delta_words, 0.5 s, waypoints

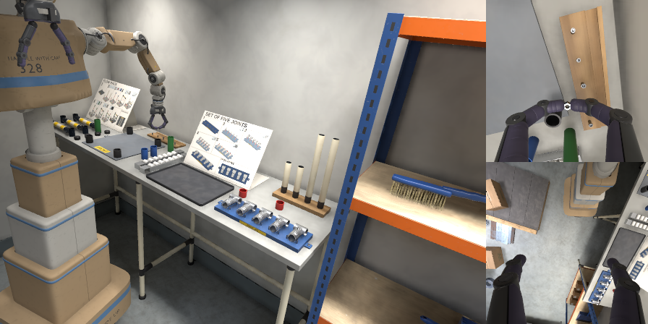R -529 129 893, 0 100 0, 39 0 92, 126, tips 0 -74 146, 0 74 147. L -448 589 1761, 0 100 0, 77 0 64, 5, tips 0 12 129, 0 -10 130. Base. Camera 670, 4 39 92, 99 -10 0

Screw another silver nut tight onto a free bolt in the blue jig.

R right 1 tipaway 0 L right 38 up 12 near 117 ccw 35 close 5t500496498i500507497 B500500500
